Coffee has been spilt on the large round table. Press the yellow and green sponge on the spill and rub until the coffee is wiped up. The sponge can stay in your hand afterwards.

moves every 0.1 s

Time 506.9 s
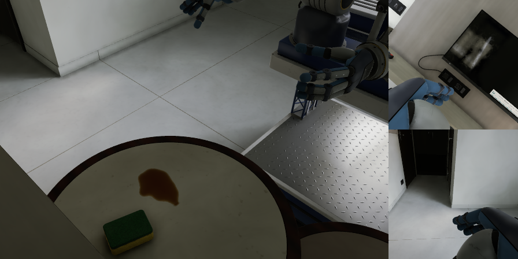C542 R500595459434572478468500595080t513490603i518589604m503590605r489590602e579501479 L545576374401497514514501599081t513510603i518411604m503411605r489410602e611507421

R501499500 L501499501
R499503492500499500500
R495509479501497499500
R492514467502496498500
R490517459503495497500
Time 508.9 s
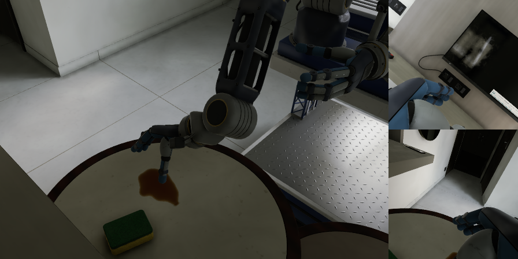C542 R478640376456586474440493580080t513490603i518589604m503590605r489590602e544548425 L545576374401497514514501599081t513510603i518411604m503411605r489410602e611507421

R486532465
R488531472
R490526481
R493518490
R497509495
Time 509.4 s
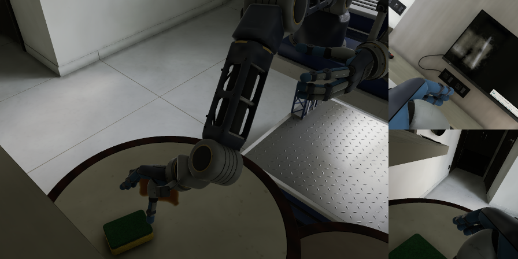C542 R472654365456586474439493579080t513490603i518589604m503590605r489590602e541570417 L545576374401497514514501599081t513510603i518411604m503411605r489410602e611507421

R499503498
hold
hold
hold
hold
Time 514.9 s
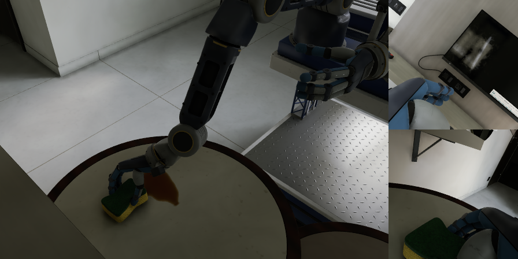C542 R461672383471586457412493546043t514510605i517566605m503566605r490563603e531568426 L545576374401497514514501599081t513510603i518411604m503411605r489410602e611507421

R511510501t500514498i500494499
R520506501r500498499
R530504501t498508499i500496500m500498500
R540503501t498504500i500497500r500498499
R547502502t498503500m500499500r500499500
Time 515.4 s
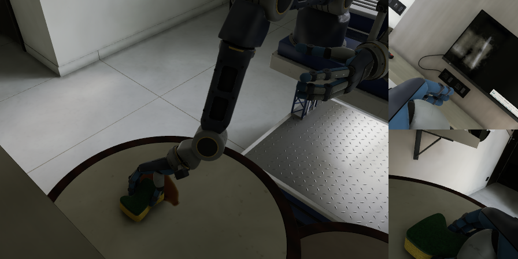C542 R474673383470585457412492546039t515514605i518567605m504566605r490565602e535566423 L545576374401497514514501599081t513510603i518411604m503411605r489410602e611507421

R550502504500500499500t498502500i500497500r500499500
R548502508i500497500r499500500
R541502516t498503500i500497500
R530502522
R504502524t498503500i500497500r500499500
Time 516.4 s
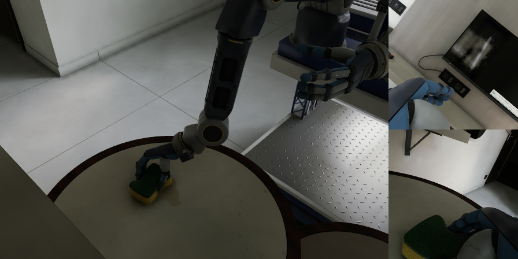C542 R472673396470585457412493546038t514514604i518564605m503564605r489565602e533561426 L545576374401497514514501599081t513510603i518411604m503411605r489410602e611507421

R457500514t499508499i500497500
R469500521t499506499i500498500
R494501525t499505500i500499500
R518501524m500499500
R534501518t498505500
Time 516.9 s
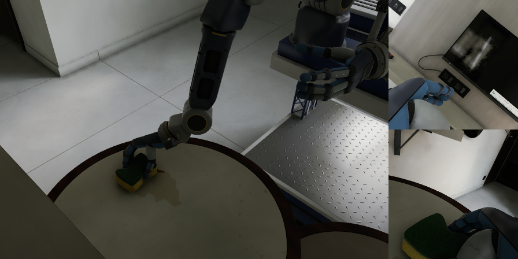C542 R467673406470585457412492546042t515512605i518566606m503566605r489565602e527561433 L545576374401497514514501599081t513510603i518411604m503411605r489410602e611507421

R542501511i500498499m500499500
R546501506r500499500
R545501503t498504500
R540501502t498505499
R534500501t498508499i499494500m500497500
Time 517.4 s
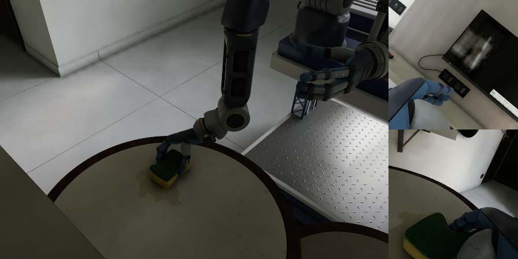C542 R488673408470585457412492546043t515511605i518568605m504567605r489566603e533557429 L545576374401497514514501599081t513510603i518411604m503411605r489410602e611507421

R528494502t498511499i499493500m500496500
R524487502t498512498i500492499r500498499
R521476501i500494499m500496499
R519467500t500508499i500496500m500497499
R518464501t500505499i500498500m500498499r500499500
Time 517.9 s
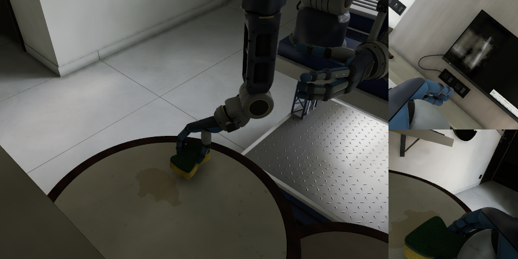C542 R500662409470585457412493546038t513514604i518565605m503566605r489566602e540547429 L545576374401497514514501599081t513510603i518411604m503411605r489410602e611507421

R517468501t500504500i500498500m500499500
R511479501t500504500i500498500
R505490501t500504500r500499500
Ri500499500
hold
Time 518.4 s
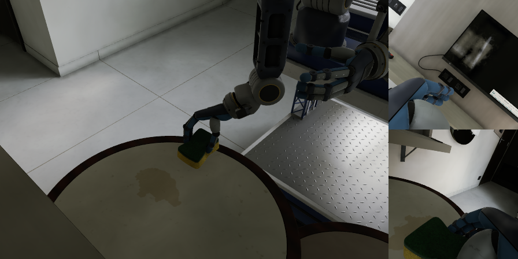C542 R504654409470585457412493546043t513511605i518566605m503567606r489567603e546538431 L545576374401497514514501599081t513510603i518411604m503411605r489410602e611507421

Rt500505500r500499500
Rt500506500
Rt500508500i500497500
Rt501512498i500495499m500497499
Rt501516498i500492499m500495499r501498499
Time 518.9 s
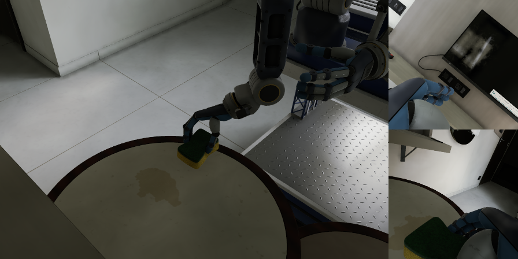C542 R504655409470585457412493546041t513512605i518565605m503566605r489567603e546538431 L545576374401497514514501599081t513510603i518411604m503411605r489410602e611507421

Rt501514498i500493499
Rt500509499i500496500m500497500
Rt500506499i500498500r500499500
Rt500505500
Rt500503500i500499500m500498500
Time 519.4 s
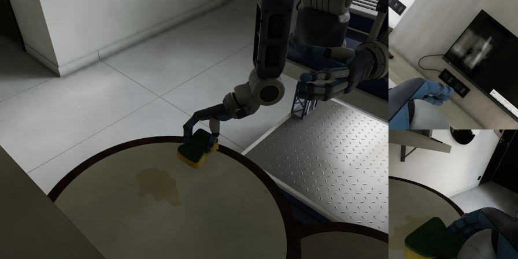C542 R504655409470585457412493546040t513513605i518565605m503566606r489567602e546538431 L545576374401497514514501599081t513510603i518411604m503411605r489410602e611507421

Rr500499500
hold
Rt500506499
Rr500499500
hold
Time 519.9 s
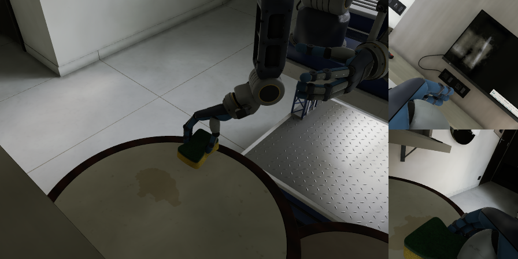C542 R504655409470585457412493546042t513511605i518566606m503566606r489567602e546538431 L545576374401497514514501599081t513510603i518411604m503411605r489410602e611507421

hold
hold
Rm500498499
hold
hold
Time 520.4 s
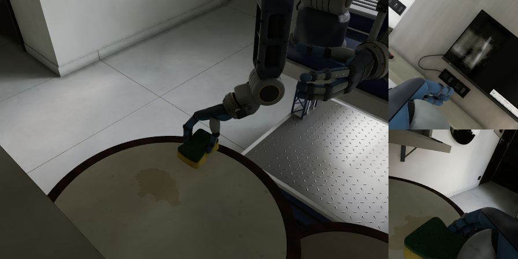C542 R504655409470585457412493546042t513511605i518566606m503567605r489568602e546538431 L545576374401497514514501599081t513510603i518411604m503411605r489410602e611507421

hold
hold
hold
hold
hold
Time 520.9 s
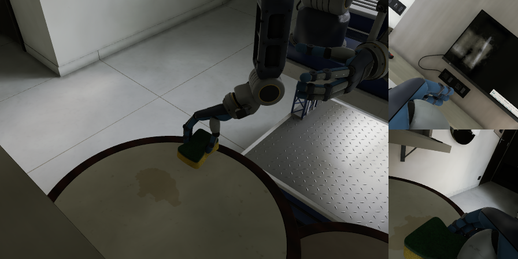C542 R504655409470585457412493546043t513511605i518566606m503567605r489568602e546538431 L545576374401497514514501599081t513510603i518411604m503411605r489410602e611507421

done
